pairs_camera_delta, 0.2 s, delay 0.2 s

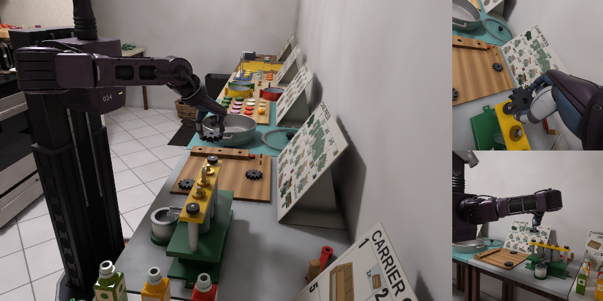R -37 -45 844, -2 90 43, 89 -18 41, 27, tips 13 10 104, 12 63 106, 6 38 53, -9 36 47, -18 35 43. Base. Camera 1408, 2 -90 -43

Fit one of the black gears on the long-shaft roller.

position x=-14 y=+42 z=-89 rotation rx=+0.1 ry=-7.9 rz=-3.5 grip=-15 thumb thumb_x=+0 thumb_y=+19 thumb_z=-3 index index_x=+2 index_y=-18 index_z=-4 middle middle_x=+0 middle_y=+0 middle_z=+0 ring ring_x=+0 ring_y=+1 ring_z=+0 little little_x=+1 little_y=-1 little_z=+1 | base forward=+0 left=+0 turn_left=+0.0
